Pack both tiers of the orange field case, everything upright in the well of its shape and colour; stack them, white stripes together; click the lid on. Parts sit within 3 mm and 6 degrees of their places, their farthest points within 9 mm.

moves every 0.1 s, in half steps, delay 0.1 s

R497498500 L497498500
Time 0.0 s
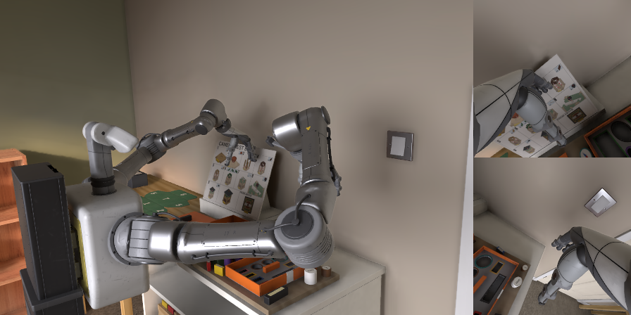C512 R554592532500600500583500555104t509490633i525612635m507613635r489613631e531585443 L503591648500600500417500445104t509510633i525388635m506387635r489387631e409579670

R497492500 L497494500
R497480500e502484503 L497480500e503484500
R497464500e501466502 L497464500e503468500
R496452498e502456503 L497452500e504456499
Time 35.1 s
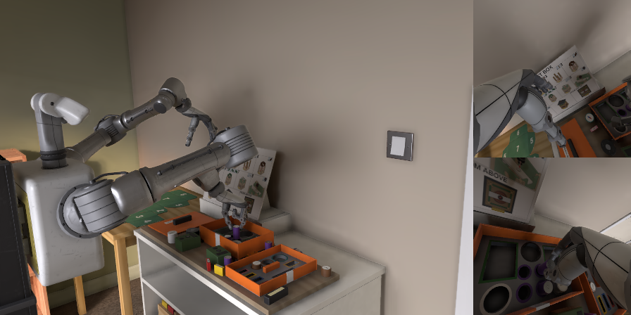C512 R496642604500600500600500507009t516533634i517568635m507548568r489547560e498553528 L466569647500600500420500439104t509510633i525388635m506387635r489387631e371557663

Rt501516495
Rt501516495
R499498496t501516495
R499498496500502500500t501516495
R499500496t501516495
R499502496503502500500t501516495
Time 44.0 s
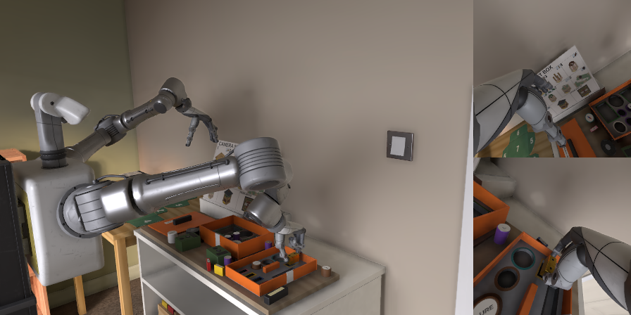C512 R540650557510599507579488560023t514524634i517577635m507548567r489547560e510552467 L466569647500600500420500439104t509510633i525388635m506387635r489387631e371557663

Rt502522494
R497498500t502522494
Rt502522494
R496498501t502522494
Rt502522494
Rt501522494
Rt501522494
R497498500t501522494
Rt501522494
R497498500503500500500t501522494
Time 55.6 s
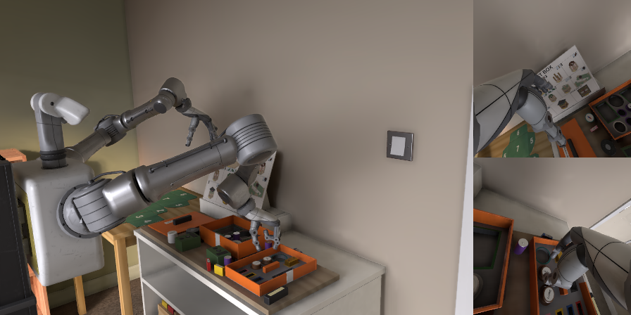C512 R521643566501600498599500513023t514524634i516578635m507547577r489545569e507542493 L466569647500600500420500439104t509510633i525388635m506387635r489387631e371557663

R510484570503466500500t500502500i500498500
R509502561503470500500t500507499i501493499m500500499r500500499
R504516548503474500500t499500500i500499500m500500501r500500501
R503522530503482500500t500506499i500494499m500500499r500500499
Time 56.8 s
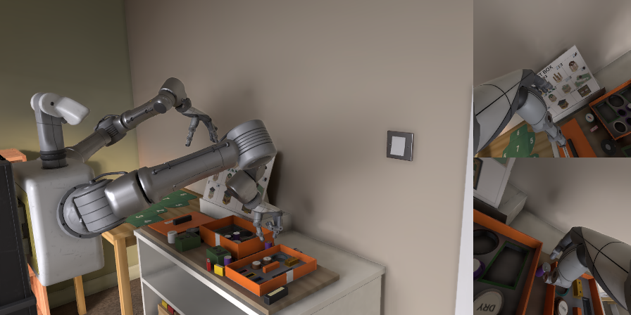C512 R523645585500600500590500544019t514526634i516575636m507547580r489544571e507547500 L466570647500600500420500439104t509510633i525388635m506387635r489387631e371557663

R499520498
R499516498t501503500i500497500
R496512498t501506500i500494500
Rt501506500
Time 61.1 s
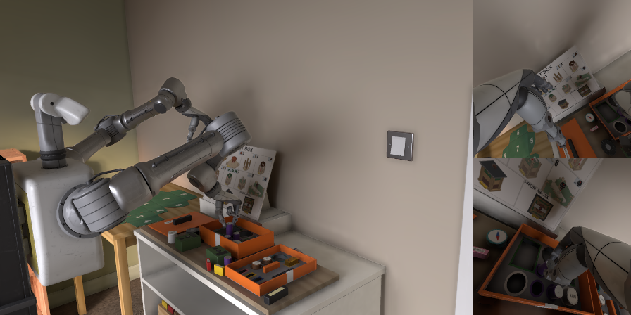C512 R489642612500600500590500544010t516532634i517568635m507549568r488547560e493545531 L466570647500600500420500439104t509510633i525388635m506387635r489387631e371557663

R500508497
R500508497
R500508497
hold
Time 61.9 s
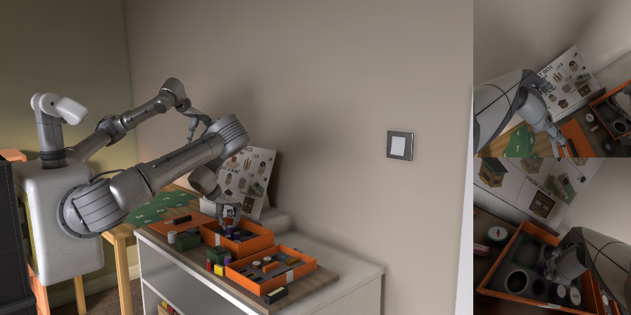C512 R489645612500600500589500545010t516532634i517568635m507549568r488547560e493547532 L466570647500600500420500439104t509510633i525388635m506387635r489387631e371557663

R500514497498500504500t500504499i500496499
R500510497498500504500t500499500i500501500
R500506497
Rt500499500
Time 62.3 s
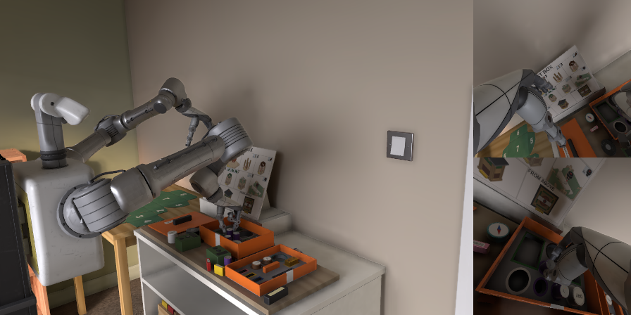C512 R489648612497600498589504545012t515531634i517570635m507549568r488547560e494549532 L466570647500600500420500439104t509510633i525388635m506387635r489387631e371557663

Rt500499500i500501500
Rt500497500i500503500
Rt499496500i500504500
R500494497t500497500m500500501
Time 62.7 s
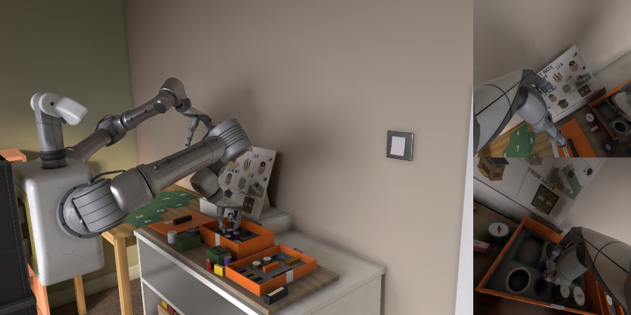C512 R489648612497600498589504545015t515529634i517572635m507549568r488547560e494550532 L466570647500600500420500439104t509510633i525388635m506387635r489387631e371557663

R498484497m500499506r500498505
R497474500r500499505
R487466512500496500500i499501500m500500506r501499506
R472462529502490499500t500502500i499499500m500499508r501498508
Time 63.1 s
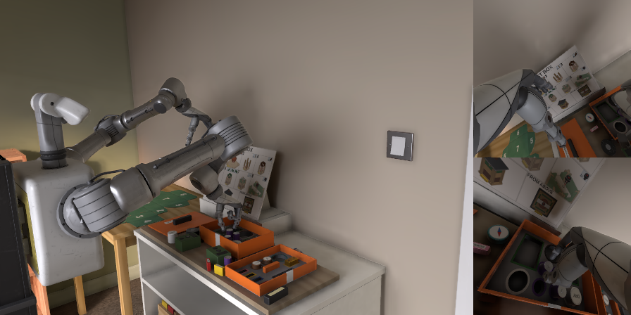C512 R489644613497600498589504545018t515527634i517574635m507548573r489546565e494548532 L466570647500600500420500439104t509510633i525388635m506387635r489387631e371557663

R456468548502484499500t501505500i500495500
R447480563502480499500i500495500
R440490570502478499500t501504500i500495500r500500501
R439496569503478498500t500504499i500495499m499500500r500500499
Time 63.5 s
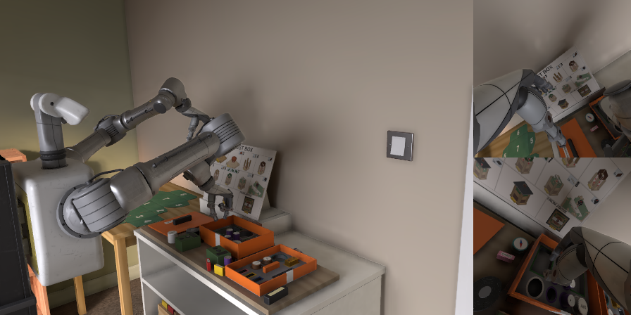C512 R479639625498600498583503556011t515531634i516570636m507547580r489543572e489547537 L466570647500600500420500439104t509510633i525388635m506387635r489387631e371557663

R441508568503478498500t500499500i500499500r500500499
R444520562503480498500t500501500i500498500
R463534541503486498500t500505499i501493498m500500498r500500499
R483540518t500499500i499500500m500501500r500500501
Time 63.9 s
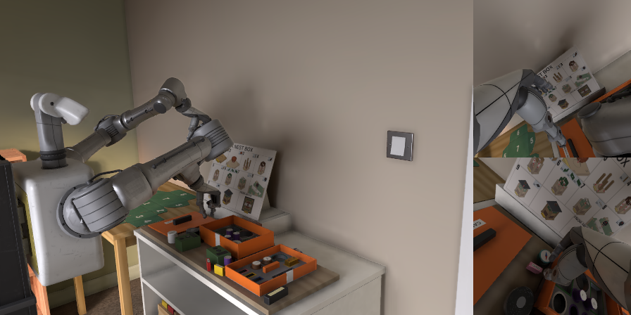C512 R467642639500600499573501568008t516533634i517567635m506546580r489543571e480552548 L466570647500600500420500439104t509510633i525388635m506387635r489387631e371557663

R495532504503498500500t500499500i500503500r500500501
R499522498i499505501
R500510497m500500501
R500504497
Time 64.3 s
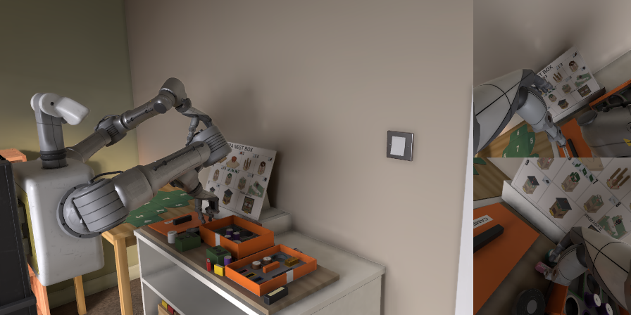C512 R466648641500600500572500569009t516533634i517568635m506548580r489543571e479557552 L466570647500600500420500439104t509510633i525388635m506387635r489387631e371557663

hold
hold
hold
R499506496
R498514497
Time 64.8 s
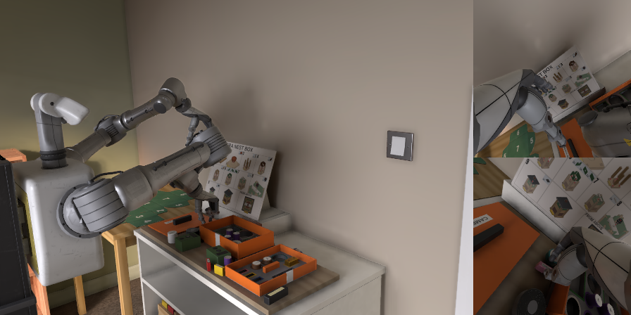C512 R466649641500600500572500569009t516533634i516568635m507547581r489543572e479557552 L466570647500600500420500439104t509510633i525388635m506387635r489387631e371557663

R499518498
R499516498i500499500
R499510496t500503500i500496500
R499504496
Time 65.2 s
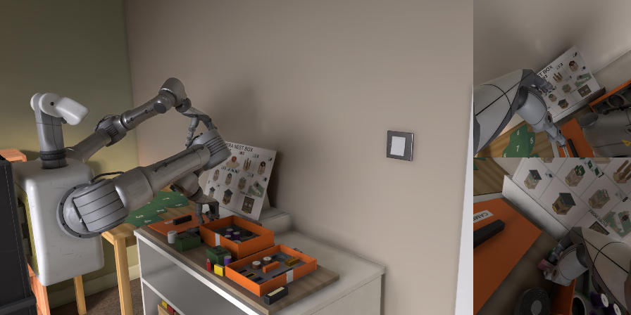C512 R466653641500600500572500569009t516533634i517568635m507547580r489543572e478560553 L466570647500600500420500439104t509510633i525388635m506387635r489387631e371557663

Ri500496500
Rt500503500i500496500
Ri500496500
Rt500503500i500495500
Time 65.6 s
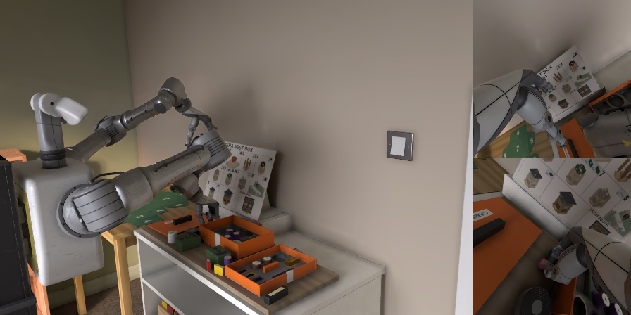C512 R466653641500600500572500569003t516536634i517563636m507547580r489543572e478560553 L466570647500600500420500439104t509510633i525388635m506387635r489387631e371557663

Rt500501500i501498499
R499494498t500506498i501493497m500500498r500500498
R499484498t501512496i502488495m500500496r500500497
R500470497t501513495i502488495r500500497
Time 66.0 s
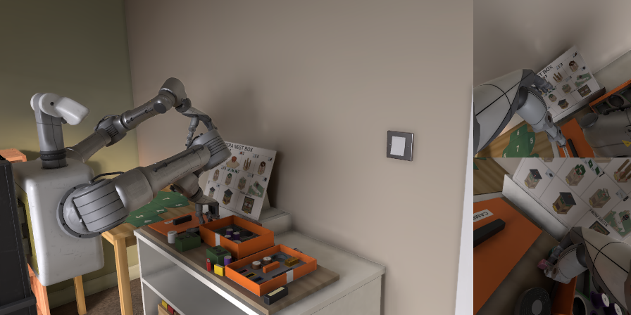C512 R466653641500600500572500569001t516537634i517561635m507547579r489543570e478560553 L466570647500600500420500439104t509510633i525388635m506387635r489387631e371557663

R499448496t501513496i502488496m500500497r500500497
R500430493500502500500t501512496m500500497r500500497
R509422476500510500500t501512496m500500497r500500497
R515428454498522501500t501512496m500500497r500500497e508444471
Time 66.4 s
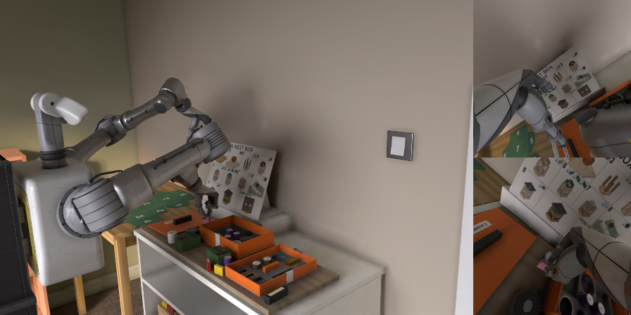C512 R466641640500600500573500568000t516538633i517560635m507548575r490544566e479554550 L466570647500600500420500439104t509510633i525388635m506387635r489387631e371557663

R526450425498536501500t501512496m500500497r500501497
R535474403498548501500t501512496m500500497r500501497
R537488394498554501500t501512496m500500497r500501497
R538494391497554502500t501512496m500500497
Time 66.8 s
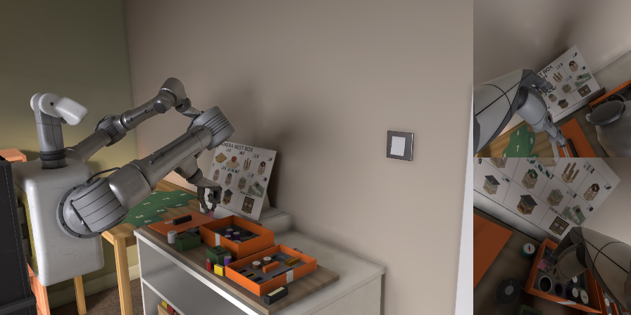C512 R472632623499600501590501544000t517538633i517560635m507548572r489544563e482542542 L466570647500600500420500439104t509510633i525388635m506387635r489387631e371557663

R538496391497554502500t501512496m500500497r500501498
R538498391497554502500t501512496m500501497
R539500393497554502500t501512496r499502499
R539502393497554502500t501512496e529492455
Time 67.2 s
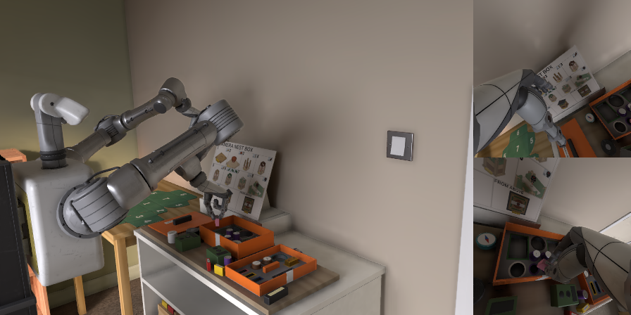C512 R480631601497600501600503506001t517538633i517560635m507549568r489546560e488537533 L466570647500600500420500439104t509510633i525388635m506387635r489387631e371557663

R538504391498556504500t501512496e530494450
R537504389498556504500t501512496
R538506388497554502500t501512496
R538508391498554501500t501512496
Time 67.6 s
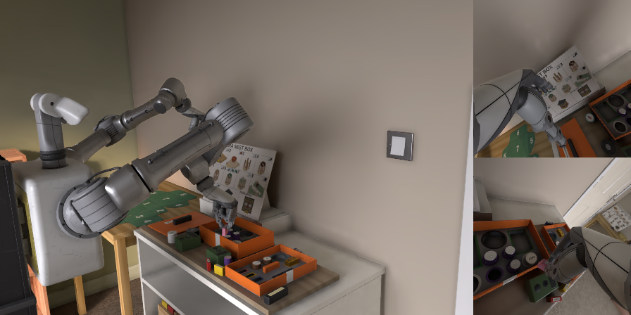C512 R488632578495600503594506466001t517538633i517560635m507549568r489547560e494535521 L466570647500600500420500439104t509510633i525388635m506387635r489387631e371557663

R538512391500554503500t501512496
R536514392500554503500t501512496
R535524398500552503500t501512496e527516437
R531536409498546501500t501512496
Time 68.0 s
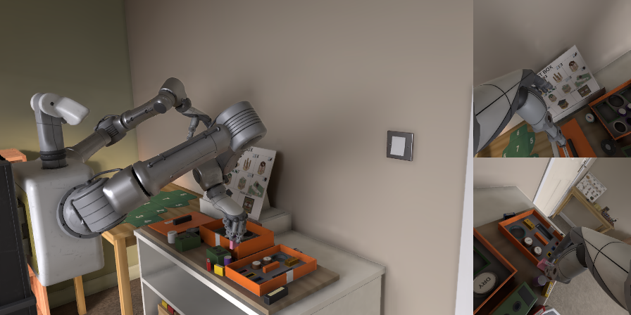C512 R496635555495600506574507433001t517538633i517560635m507549568r488547560e502536505 L466570647500600500420500439104t509510633i525388635m506387635r489387631e371557663

R518550444498528501500t501512496
R506558478t501512496
R500544497t501512496
R497526500t501512496
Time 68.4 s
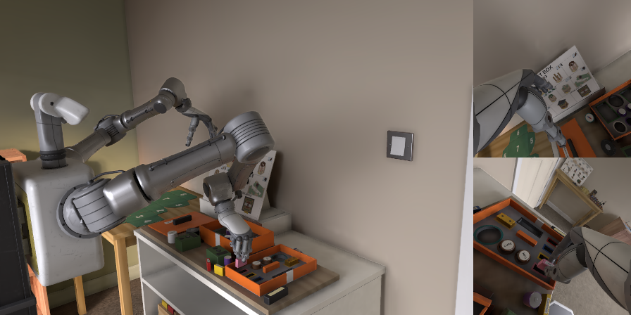C512 R499646546495600506561508421001t517538633i517560635m507549568r488547560e506542498 L466570647500600500420500439104t509510633i525388635m506387635r489387631e371557663

R499512498t501512496
R499504498t501512496
Rt501512496
Rt501512496
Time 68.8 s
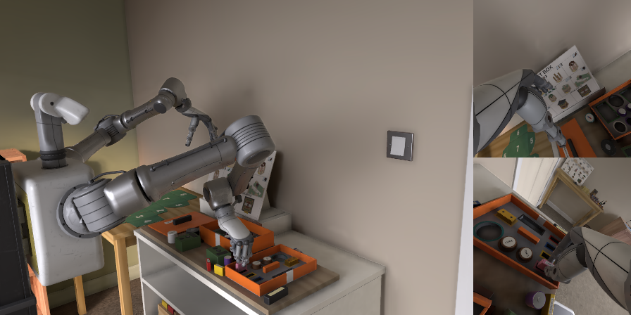C512 R499648546495600506561508421001t517538633i517560635m507549568r488547560e507545500 L466569647500600500420500439104t509510633i525388635m506387635r489387631e371557663

Rt501512496
Rt501512496
Rt501512496
R498500497498502497500t501512496
R498500497494504495500
R499502498495504496500
hold
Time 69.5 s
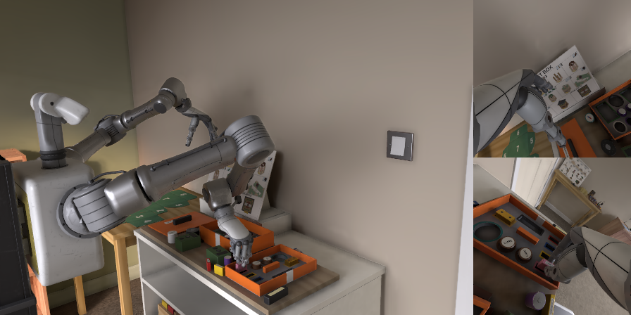C512 R499649545497600504560505420001t517538633i517560635m507549568r488547560e506545502 L466569647500600500420500439104t509510633i525388635m506387635r489387631e371557663

R499504498
R499508498
R499510498
R497508500
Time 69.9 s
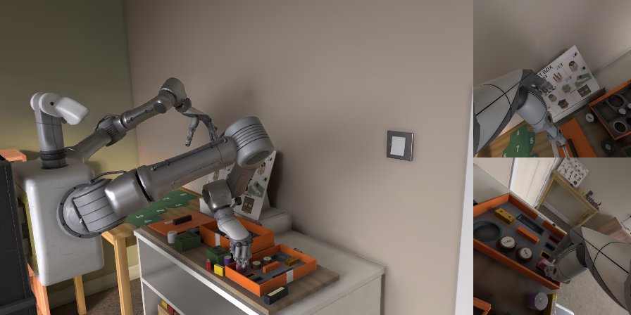C512 R499650546498600503559504420001t517538633i517560635m507549568r488547560e506546503 L466569647500600500420500439104t509510633i525388635m506387635r489387631e371557663

R497504500
hold
hold
hold
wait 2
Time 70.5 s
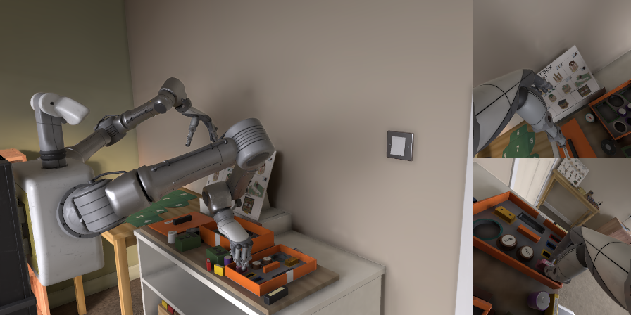C512 R499651546498600503559504420001t517538633i517560635m507549568r488547560e506547504 L466570647500600500420500439104t509510633i525388635m506387635r489387631e371557663

hold
R499500498
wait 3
R497504500t501506498i501494498
R497508500503500500500t500501500i500499500
Rt500499500i500501500
R499500498
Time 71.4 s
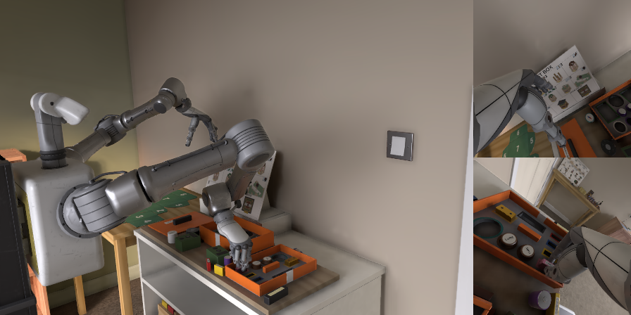C512 R499652546498600504559504420002t516537633i517561635m507549568r488547560e507548504 L466570647500600500420500439104t509510633i525388635m506387635r489387631e371557663

R500500497t500499500i500501500
R502498496i500501500
Rt500498500i500503500
R500496497t500498500
